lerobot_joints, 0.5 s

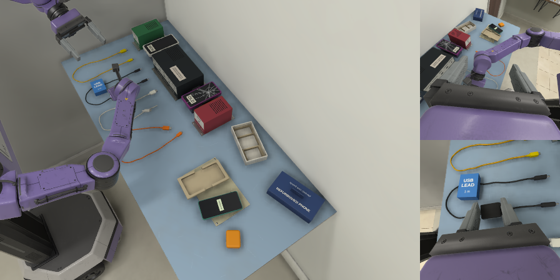R joints 71 14 97 72 92 57 -65, 543 131 34, -3 75 -66, 100 4 0, 46. L joints 164 31 19 111 46 -49 102, 500 76 320, 22 -84 -50, -97 -26 1, 94. Torso joints 680. Base. Camera 374 -792 1023, 30 43 -85, 82 -57 0
{"right_j1.pos": 70.9, "right_j2.pos": 14.3, "right_j3.pos": 96.7, "right_j4.pos": 71.7, "right_j5.pos": 92.3, "right_j6.pos": 56.6, "right_j7.pos": -65.1, "right_grip.pos": 49, "left_j1.pos": 164.1, "left_j2.pos": 30.9, "left_j3.pos": 18.8, "left_j4.pos": 110.9, "left_j5.pos": 45.9, "left_j6.pos": -49.0, "left_j7.pos": 101.7, "left_grip.pos": 100, "t1.pos": 679.8, "forward.pos": 0.0, "left.pos": 0.0, "turn_left.pos": 0.0}

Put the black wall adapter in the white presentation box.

{"right_j1.pos": 72.8, "right_j2.pos": 15.5, "right_j3.pos": 97.3, "right_j4.pos": 72.8, "right_j5.pos": 92.7, "right_j6.pos": 58.4, "right_j7.pos": -64.8, "right_grip.pos": 44, "left_j1.pos": 164.1, "left_j2.pos": 30.9, "left_j3.pos": 18.8, "left_j4.pos": 110.9, "left_j5.pos": 46.0, "left_j6.pos": -48.9, "left_j7.pos": 101.7, "left_grip.pos": 100, "t1.pos": 679.8, "forward.pos": 0.0, "left.pos": 0.0, "turn_left.pos": 0.0}
